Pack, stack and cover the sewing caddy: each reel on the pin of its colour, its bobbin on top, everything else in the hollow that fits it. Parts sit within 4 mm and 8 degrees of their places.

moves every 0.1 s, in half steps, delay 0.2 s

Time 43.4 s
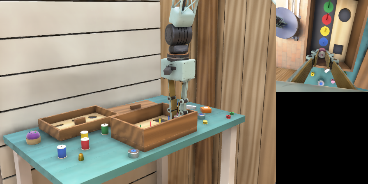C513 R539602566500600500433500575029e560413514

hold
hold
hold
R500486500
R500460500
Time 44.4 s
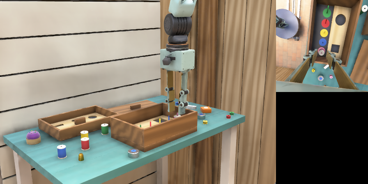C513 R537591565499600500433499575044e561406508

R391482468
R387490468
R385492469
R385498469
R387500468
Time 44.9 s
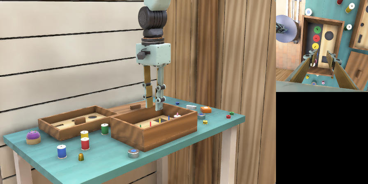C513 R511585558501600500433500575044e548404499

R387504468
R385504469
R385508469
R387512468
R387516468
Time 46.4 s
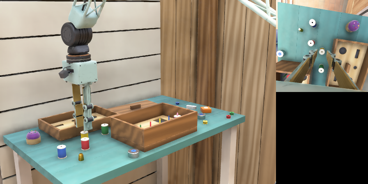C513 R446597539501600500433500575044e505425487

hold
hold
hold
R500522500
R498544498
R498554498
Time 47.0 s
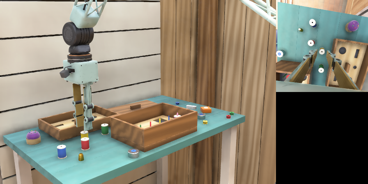C513 R446597539500600500433500575044e505425487

R500542498
R502522500
hold
hold
R500500500
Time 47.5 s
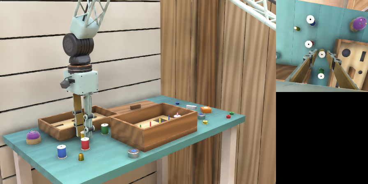C513 R445607539500600500433500575044e502431490

hold
hold
R500500500500500500481
hold
hold
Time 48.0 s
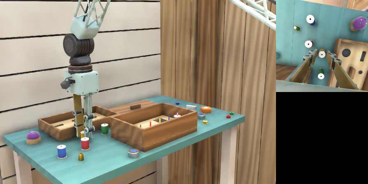C513 R445607539500600500433500575044e502431490

hold
hold
hold
R502486500500500500495
R506460501
R523434502
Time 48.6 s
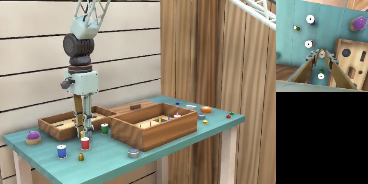C513 R446607539500600500433500575029e502430490

R546420507
R566422509
R585432510
R597448512
R604460513
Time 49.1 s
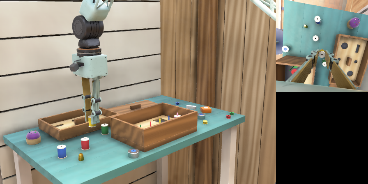C513 R458588541498600501433498575029e515414486

R608468514
R610474514
R612482514
R612490514
R612496516
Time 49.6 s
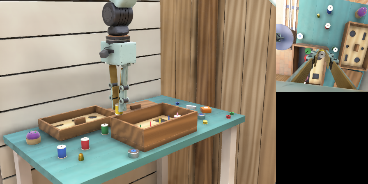C513 R486580544498600500433498575029e533402488

R612502516
R606510513
R595518512
R575524510
R550526508
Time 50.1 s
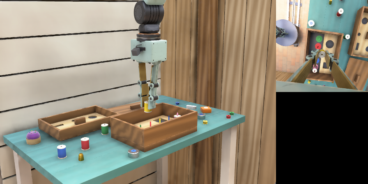C513 R513581548498600500433499575029e548398492

R525524502
hold
R502502502
hold
hold
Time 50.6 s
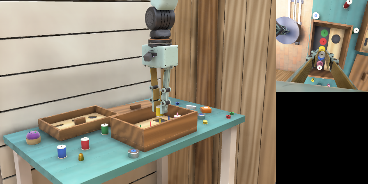C513 R520585548500600500433500575029e550400496

hold
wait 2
R500508500
R500514500
R498520500
R500524500
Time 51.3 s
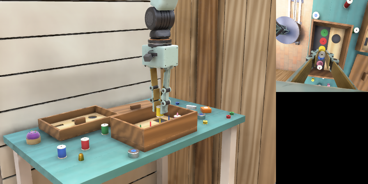C513 R520587549500600500433500575029e550401496

R500536500
R500546500
R500548500502500500500
R500546500
R500534500
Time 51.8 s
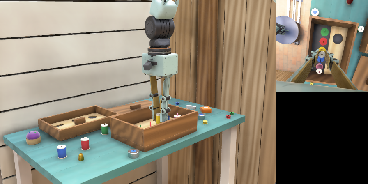C513 R520595549500600499433501575029e547405501

R500524500
hold
R500502500
hold
hold
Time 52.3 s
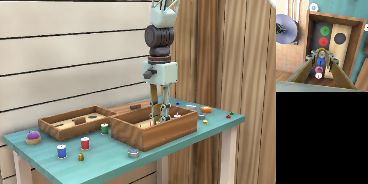C513 R520602549500600500433500575029e545410505

R500500500500500500515
hold
hold
hold
R500488500
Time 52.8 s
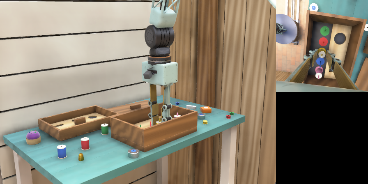C513 R520602549500600500433500574044e545410505

R500464500
R498446498
R493444495
R474456490
R446466479
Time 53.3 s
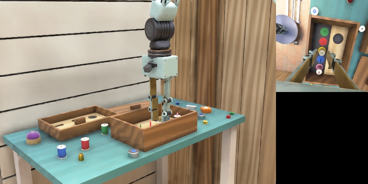C513 R519594549500600501433499575044e547406501

R420476471
R405484465
R401490464
R396496463
R398500462
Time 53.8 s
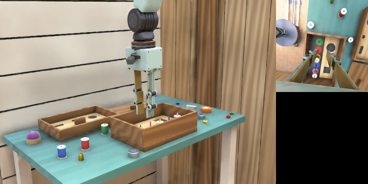C513 R500587541501600501433500575044e537402490

R398504462
R398508460
R398512460
R398516462
R401518464
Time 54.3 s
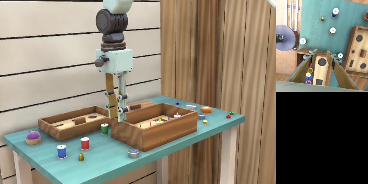C513 R476587532502600501433501575044e524405484

R407524465
R418530469499500504500
R439534478
R461534486
R483526493
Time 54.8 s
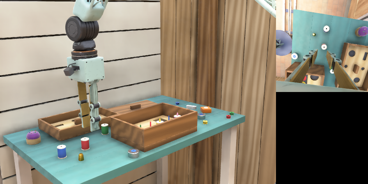C513 R451594523502600500433501575044e506416478

hold
R500502500
hold
hold
hold
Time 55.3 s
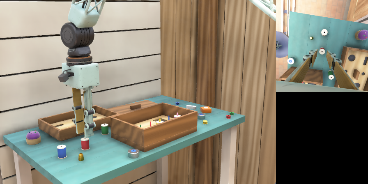C513 R449597522500600500433500575044e504418478

hold
hold
R500524500
R498544500
R498554500
R500542498
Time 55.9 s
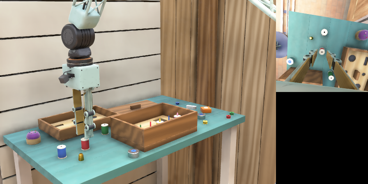C513 R449602522500600500433500575044e503421480

R500522500
hold
hold
hold
R500502500500500500481
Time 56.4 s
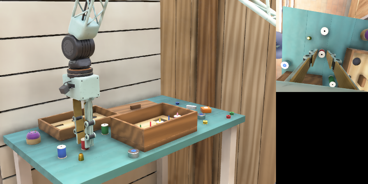C513 R449607522500600500433500575044e501424481

hold
hold
hold
hold
hold
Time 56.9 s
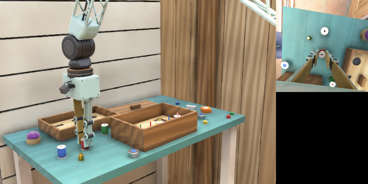C513 R449607522500600500433500575028e501424481

R502496500500500500496
R506474501
R515450504
R536430510
R560428518
R581434525
R592444527
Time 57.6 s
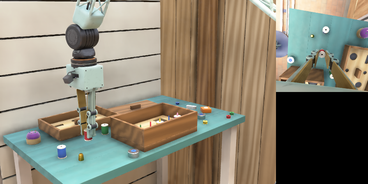C513 R456595524499600501433499574028e509414479

R596458528
R600464530
R603472531
R605480531
R605488531
